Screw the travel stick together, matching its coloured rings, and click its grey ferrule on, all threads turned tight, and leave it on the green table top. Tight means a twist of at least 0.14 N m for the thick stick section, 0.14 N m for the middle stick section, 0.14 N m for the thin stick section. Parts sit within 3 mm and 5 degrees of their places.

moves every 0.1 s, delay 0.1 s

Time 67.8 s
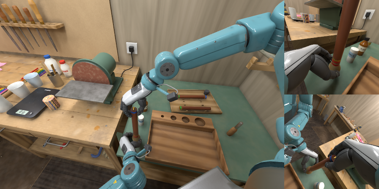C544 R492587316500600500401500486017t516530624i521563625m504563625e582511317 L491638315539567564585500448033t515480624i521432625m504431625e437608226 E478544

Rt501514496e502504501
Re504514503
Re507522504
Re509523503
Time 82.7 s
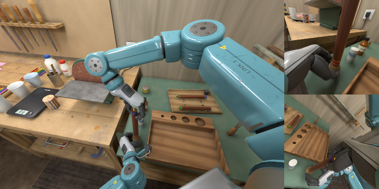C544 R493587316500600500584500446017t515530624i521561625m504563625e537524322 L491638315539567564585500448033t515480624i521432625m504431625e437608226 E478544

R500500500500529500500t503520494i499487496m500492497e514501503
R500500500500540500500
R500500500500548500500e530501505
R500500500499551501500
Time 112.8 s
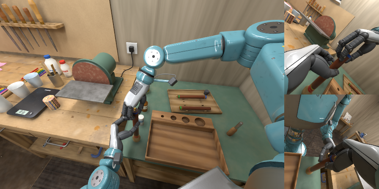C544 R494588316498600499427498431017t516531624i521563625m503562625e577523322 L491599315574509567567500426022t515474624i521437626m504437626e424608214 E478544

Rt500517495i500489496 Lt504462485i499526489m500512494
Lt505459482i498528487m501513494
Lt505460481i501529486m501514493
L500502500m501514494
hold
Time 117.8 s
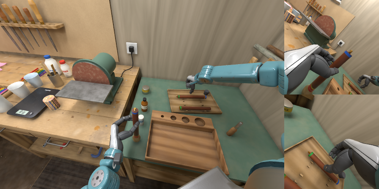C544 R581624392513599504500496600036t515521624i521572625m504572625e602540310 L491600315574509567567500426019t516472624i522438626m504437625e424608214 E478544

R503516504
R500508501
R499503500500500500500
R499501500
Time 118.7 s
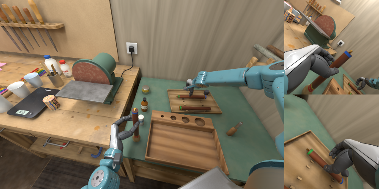C544 R582630393514599504503496600036t515521624i521572625m504572625e600543311 L492600315574509567567500426019t516472624i522438626m504437625e424608214 E478544

R500509500500501500500t500502500i500499500m500499500
R501512500t500508498i500495499m500497499
R500514500t500498501i500500501m500499501
R500516500t500503500i500499500m500499500
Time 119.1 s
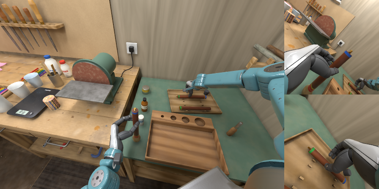C544 R582634393514599504504496600026t515528623i521568625m504570625e598544312 L492600315574509567567500426019t516472624i522438626m504437625e424608214 E478544

R500515500t500496501i500501501
R500512500 Lt500461482
R500508500m500501500
R501505500
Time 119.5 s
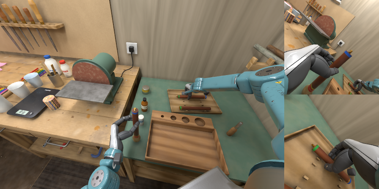C544 R582640393514599504504496600030t515525624i521569626m504569625e596549313 L492600315574509567567500426019t516472624i522438626m504437625e424608214 E478544

hold
hold
hold
Rt500499500
hold
hold
R500501500
R500502500
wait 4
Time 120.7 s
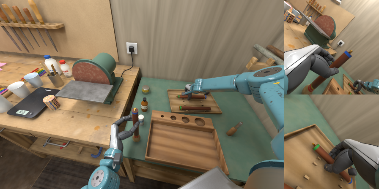C544 R582640393514599504504496600031t515524624i521569626m504570625e596549313 L492600315574509567567500426019t516472624i522438626m504437625e424608214 E478544

hold
R500501501t500504500i500494499m500496500
R500500501
Ri500494500m500496500
R500500500t500504500i500496500m500496500
Rt500499500i500501500m500496500
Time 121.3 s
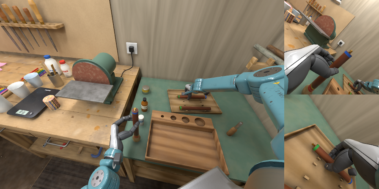C544 R582640393514599504504496600022t515527624i521563626m505565625e596549313 L492600315574509567567500426019t516472624i522438626m504437625e424608214 E478544

Rm500496500
Rt500503500i500497500m499500500
R500500500t501512497i500492498m500499499
R500498500t502519495i500488497m500496498
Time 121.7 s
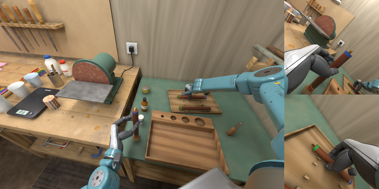C544 R582640393514599504504496600020t515528624i521563625m504564625e596549313 L492600315574509567567500426019t516472624i522438626m504437625e424608214 E478544

R500495500t502520494i500487496m500494498
R499489500
R498483499500499501500m500493497
R494475495500496504500
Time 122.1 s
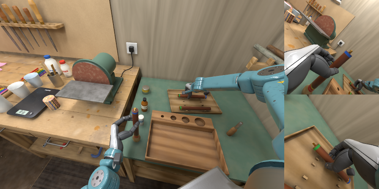C544 R582637393514599504504496600018t515529624i522562625m504563625e597548313 L492600315574509567567500426019t516472624i522438626m504437625e424608214 E478544

R489467490499493508500
R483462484498489513500
R478461479498485516500
R475462476497483518500
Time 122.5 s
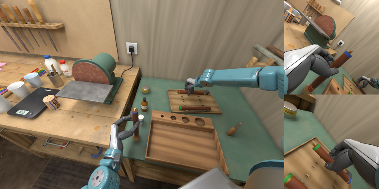C544 R575621386496600503489497599018t515529624i522562625m504563625e609539304 L492600315574508567567500426019t516472624i522438626m504437625e424608214 E478544

R474463476495483519500
R473463477494482519500
R471461476493482519500
R469459475492481520500
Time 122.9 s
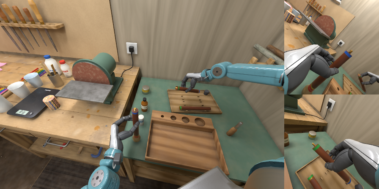C544 R564607377474596493468498595018t515529624i522562625m504563625e615537298 L492600315574508567567500426019t516472624i522438626m504437625e424608214 E478544

R468458474490480520500
R467458474488479520500
R466458474486479519500
R465458474485479518500
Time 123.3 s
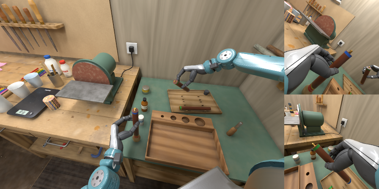C544 R550589365453583469442498582018t515529624i522562625m504563625e616537296 L491600315574509567567500426019t516472624i522438626m504437625e424608214 E478544

R465458475484479517500
R465458475482479515500
R464459474481480513500
R463459474481480512500e474509523
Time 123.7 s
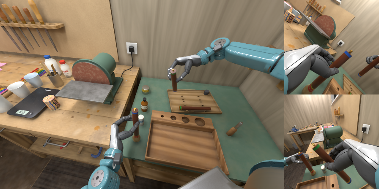C544 R533567351452557433419500558018t515529624i522562625m504563625e607536306 L492600315574509567567500426019t516472624i522438626m504437625e424608214 E478544

R463460474480480511500e470516524
R464462474479480509500e467518523
R464463474480481507500i498487495m501495498e466521519
R464469473483483505500e467522516
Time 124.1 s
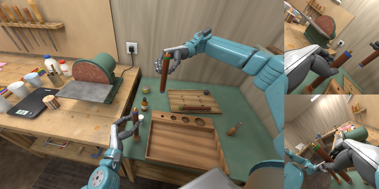C544 R518550339470528409405501532018t515529624i521562625m504563625e593543315 L492600315574509567567500426019t516472624i522438626m504437625e424608214 E478544

R465477473487485504500e470521512 Lt499461482i497529486m501514494
R467486474491489503500e475520508
R468494474495492502500e479520504
R469499475498494501500e480520502
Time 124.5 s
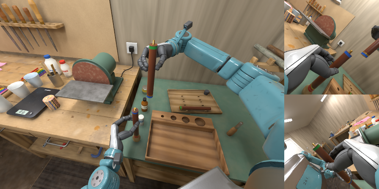C544 R504542327486514402401500514018t515529624i520561625m505563625e582552319 L492599315574509567567500426019t515472624i522438626m504437625e424608214 E478544

R471503476499495500500e480520502
R476505481500497500500e483518500
R482505486500498500500e486515499
R489504491e490511499
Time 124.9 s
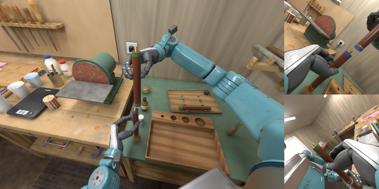C544 R494544319491513401400500509018t515529624i520561625m505563625e575560319 L492600315574509567567500426019t515472624i522438626m504437625e424608214 E478544

R494503495500499500500e493508499
R498502499
hold
hold
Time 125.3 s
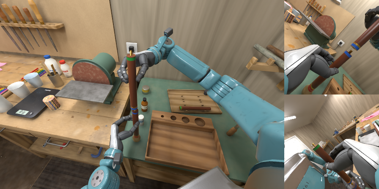C544 R493545317492513401400500508018t515529624i520561625m505563625e573562319 L492600315574509567567500426019t515472624i522438626m504437625e424608214 E478544

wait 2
R501501501
R502503501501500501500
R502504501
R502503501
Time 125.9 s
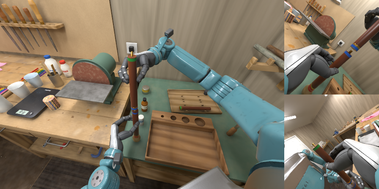C544 R493546317492514401400499508018t515529624i520561625m505563625e573562319 L492600315574509567567500426019t515472624i522438626m504437625e424608214 E478544

R501502501
hold
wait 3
R500501500
R500502500
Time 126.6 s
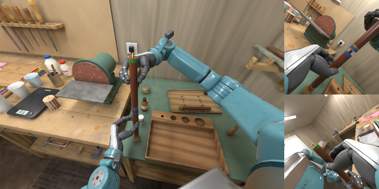C544 R494546318492514401400499508018t515529624i520561625m505563625e573562319 L492600315574509567567500426019t515472624i522438626m504437625e424608214 E478544

R500503500
R500504500
R500505500
R500505500
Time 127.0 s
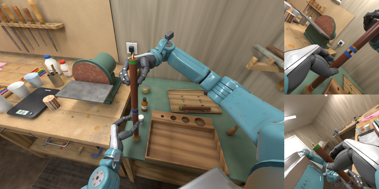C544 R494547318492514401400499508018t515529624i520561625m505563625e573563319 L492600315574509567567500426019t515472624i522438626m504437625e424608214 E478544

R500504501
R500503501
hold
hold
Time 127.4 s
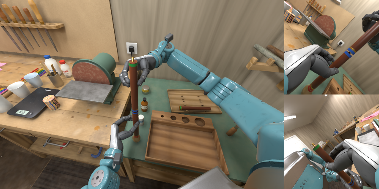C544 R494549318492514401400499508018t515529624i520562625m505563625e573564318 L492600315574509567567500426019t515472624i522438626m504437625e424608214 E478544

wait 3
R501501500500505500500
R501501500500511500500
R503502500500522499500
R505502500499532499500
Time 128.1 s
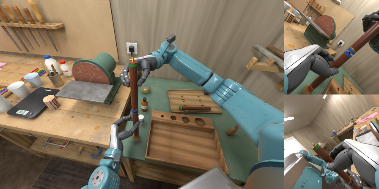C544 R493549318481514403402499519018t515529624i520562625m505563625e582565315 L491600315574509567567500426019t515472624i522438626m504437625e424608214 E478544

R506502499499540499500e569491465
R506502498499544499500
R505502498500538499500
R504501498500528499500 Lt499462482i498530485
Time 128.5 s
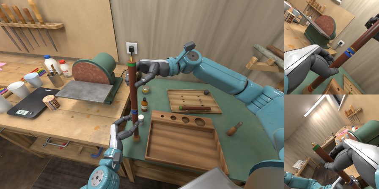C544 R494549318432514428427501569018t515529624i520561625m505563625e608558300 L491599316574509567567500426019t516471624i522438626m504437625e424608214 E478544

R502501499499515500500
L501502500
hold
hold
